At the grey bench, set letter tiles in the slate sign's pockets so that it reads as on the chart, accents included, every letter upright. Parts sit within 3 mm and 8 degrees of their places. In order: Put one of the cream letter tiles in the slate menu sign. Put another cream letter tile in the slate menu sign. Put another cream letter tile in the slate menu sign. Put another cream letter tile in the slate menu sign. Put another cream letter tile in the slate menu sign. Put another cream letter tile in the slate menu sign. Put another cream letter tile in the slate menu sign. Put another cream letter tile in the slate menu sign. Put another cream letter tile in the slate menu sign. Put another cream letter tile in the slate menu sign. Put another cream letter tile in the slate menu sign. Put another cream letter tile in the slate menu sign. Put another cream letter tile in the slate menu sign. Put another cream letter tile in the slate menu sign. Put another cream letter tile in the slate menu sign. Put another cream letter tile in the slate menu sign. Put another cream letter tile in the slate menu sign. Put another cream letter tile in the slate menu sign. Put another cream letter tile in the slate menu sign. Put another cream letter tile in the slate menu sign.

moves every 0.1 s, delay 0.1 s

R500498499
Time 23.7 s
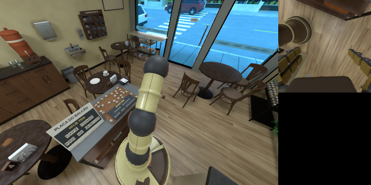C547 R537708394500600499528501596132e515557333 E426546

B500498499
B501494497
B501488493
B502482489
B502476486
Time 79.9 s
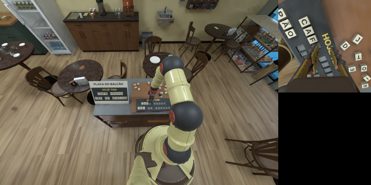C560 R536748367499600500539500592036e537582326 E499559

R545496536500548500500
R546496537500549500500
R546498537500549499500
R546499537500549499500
R546500537500549499500
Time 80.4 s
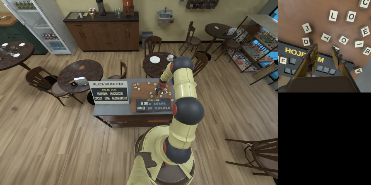C560 R559747387499600499596501528040e552587332 E498559

R546501537501549499500
R543502535501547499500
R540503532501544499500
R533504527501536499500
R523506519501526500500
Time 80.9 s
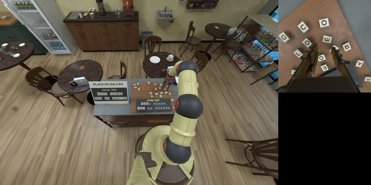C561 R582750405499600499584500446040e565599337 E498559

R512505510501515500500
R504501503501506499500
hold
hold
hold
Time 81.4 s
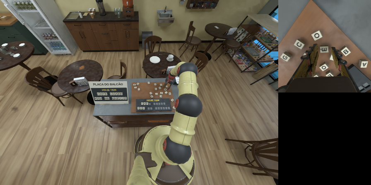C561 R587751409500600500572500430040e568605339 E498559

R500499500500500500500
R500500500
R499506499
R498512498
R499515498
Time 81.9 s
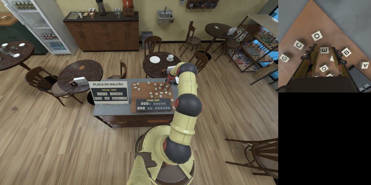C561 R587754409500600500572500430040e568606340 E498559

R499513500500500499487
R499507499
R499501499500500500500
hold
hold
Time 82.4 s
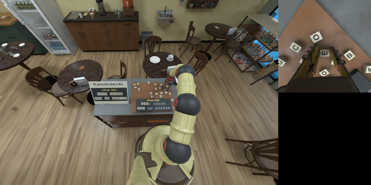C561 R587759409500600499572499431032e568611341 E498559

hold
R499496499
R499486499500500500496
R498477498
R492476491500503500500
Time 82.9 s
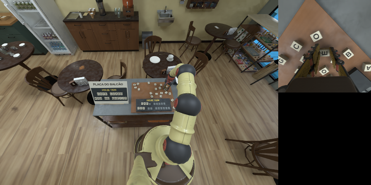C561 R587756409500600499572499431029e568609340 E498559

R482484481500507500500
R471489471500512500500
R462491464500515500500
R456492458499518500500
R453494455499519501500
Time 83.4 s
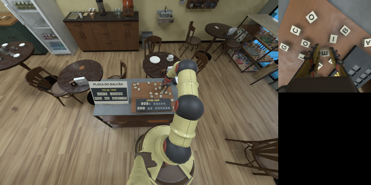C561 R573749396500600500557500418029e562596336 E498559

R452495454499519501500
R453497453499519501500
R453498454499520501500
R454500454499520501500
R457501457499518501500
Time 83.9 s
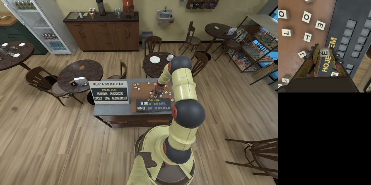C560 R548748373500600500524500403029e548584329 E498559

R462503462499516501500
R471505471500512501500
R481507480500508501500
R492505490499504501500
hold
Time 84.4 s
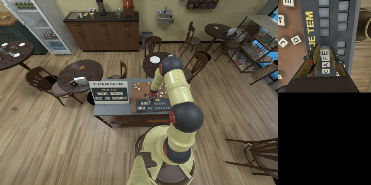C560 R532751358500600499501499400029e536582325 E498559

R501498500
hold
R500498499501500500500
hold
R501501499
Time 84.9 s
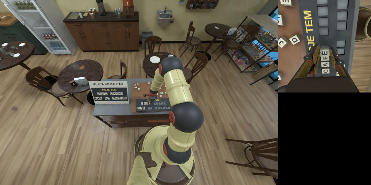C560 R532751358500600499501499400029e535582325 E498559

R502505499
R503509499
R502510500
R501508499
hold
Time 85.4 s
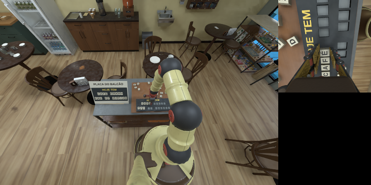C560 R532755358500600499501499400029e535585327 E498559

hold
hold
hold
R501499499500500500510
R501499500500500500506
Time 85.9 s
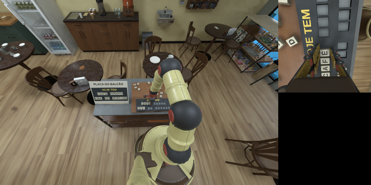C560 R532756358500600499501499400029e535586327 E498559

hold
R501498499
hold
hold
R501497499
R501489499
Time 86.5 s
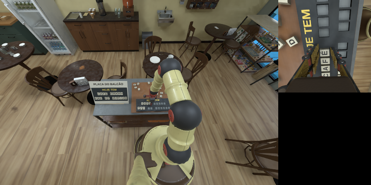C560 R532756358500600499501499400035e535586327 E498559

R501482500500499500500
R502481503500492500500
R503486506500482500497
R504491513500471500500
R505494518500462500500
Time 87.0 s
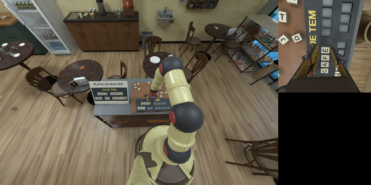C560 R532749360500600499514500401035e536581325 E498559

R506496520500455500500
R507495522500452500500
R507497521500451500500
R506498521501451500500
R506499522501450501500
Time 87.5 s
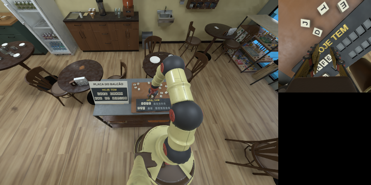C560 R535748370500600499581499442032e538583327 E498559

R506500522501451500500
R506502520501454500500
R505504517500459500500
R504505514501469500500
R503507509501479500500
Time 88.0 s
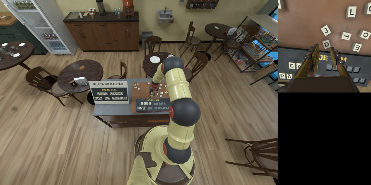C560 R538749382499600499597501523032e540587331 E498559

R502504503501489500500
hold
hold
hold
hold
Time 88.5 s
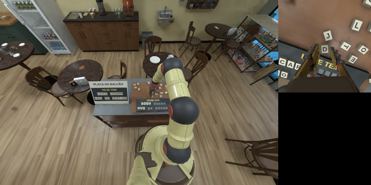C560 R539751384499600500591501542032e540590332 E498559

hold
R501507499
R501514499500500499500
R501516499
R501513500
